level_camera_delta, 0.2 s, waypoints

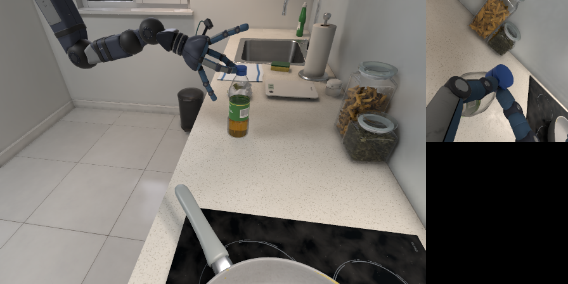R 54 263 709, 91 38 -17, -18 0 -98, 3, tips 0 -10 147, 115 0 129, 0 10 147, -115 0 129. Base. Camera 488, -1 60 80, 100 1 0

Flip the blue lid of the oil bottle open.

R501491500500500500499t500500500i500500500m500500500r500500500
